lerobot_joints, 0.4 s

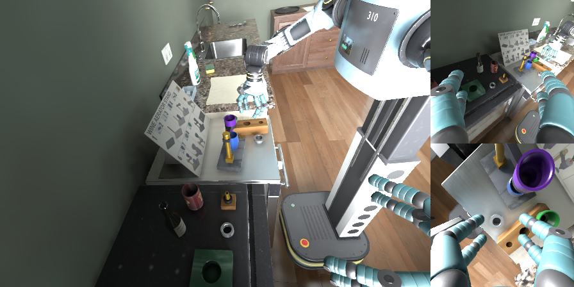R joints 38 46 -55 124 54 -93 107, 397 -129 190, 14 13 -98, 72 -70 1, 51, tips 18 -34 131, 19 33 131, -19 34 131, -19 -34 131. L joints -36 42 71 106 -57 93 -144, 322 465 400, 64 -68 -36, -69 -71 11, 112, tips 19 66 131, 19 -66 131, -19 -66 131, -19 66 131. Torso joints 870. Base. Camera 470 578 677, 11 -73 -67, -99 -1 -15
{"right_j1.pos": 38.1, "right_j2.pos": 45.6, "right_j3.pos": -55.0, "right_j4.pos": 124.1, "right_j5.pos": 54.0, "right_j6.pos": -92.6, "right_j7.pos": 107.5, "right_grip.pos": 46, "right_thumb_x.pos": 18.2, "right_thumb_y.pos": -34.0, "right_thumb_z.pos": 130.5, "right_index_x.pos": 18.6, "right_index_y.pos": 33.3, "right_index_z.pos": 130.6, "right_middle_x.pos": -18.6, "right_middle_y.pos": 34.2, "right_middle_z.pos": 131.1, "right_ring_x.pos": -18.6, "right_ring_y.pos": -33.5, "right_ring_z.pos": 130.9, "left_j1.pos": -35.5, "left_j2.pos": 41.6, "left_j3.pos": 71.2, "left_j4.pos": 105.6, "left_j5.pos": -57.2, "left_j6.pos": 93.2, "left_j7.pos": -143.8, "left_grip.pos": 100, "left_thumb_x.pos": 18.6, "left_thumb_y.pos": 66.1, "left_thumb_z.pos": 131.0, "left_index_x.pos": 18.6, "left_index_y.pos": -66.2, "left_index_z.pos": 131.0, "left_middle_x.pos": -18.6, "left_middle_y.pos": -66.2, "left_middle_z.pos": 131.0, "left_ring_x.pos": -18.6, "left_ring_y.pos": 66.2, "left_ring_z.pos": 131.0, "t1.pos": 869.6, "forward.pos": 0.0, "left.pos": 0.0, "turn_left.pos": 0.0}

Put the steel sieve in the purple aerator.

{"right_j1.pos": 31.7, "right_j2.pos": 47.8, "right_j3.pos": -65.0, "right_j4.pos": 116.0, "right_j5.pos": 49.5, "right_j6.pos": -78.8, "right_j7.pos": 79.6, "right_grip.pos": 46, "right_thumb_x.pos": 18.1, "right_thumb_y.pos": -34.2, "right_thumb_z.pos": 130.6, "right_index_x.pos": 18.6, "right_index_y.pos": 33.7, "right_index_z.pos": 130.7, "right_middle_x.pos": -18.6, "right_middle_y.pos": 34.5, "right_middle_z.pos": 131.1, "right_ring_x.pos": -18.6, "right_ring_y.pos": -33.9, "right_ring_z.pos": 130.9, "left_j1.pos": -35.5, "left_j2.pos": 41.6, "left_j3.pos": 71.1, "left_j4.pos": 105.5, "left_j5.pos": -57.2, "left_j6.pos": 93.1, "left_j7.pos": -143.8, "left_grip.pos": 100, "left_thumb_x.pos": 18.6, "left_thumb_y.pos": 66.1, "left_thumb_z.pos": 131.0, "left_index_x.pos": 18.6, "left_index_y.pos": -66.2, "left_index_z.pos": 131.0, "left_middle_x.pos": -18.6, "left_middle_y.pos": -66.2, "left_middle_z.pos": 131.0, "left_ring_x.pos": -18.6, "left_ring_y.pos": 66.2, "left_ring_z.pos": 131.0, "t1.pos": 869.7, "forward.pos": 0.0, "left.pos": -0.1, "turn_left.pos": 0.0}
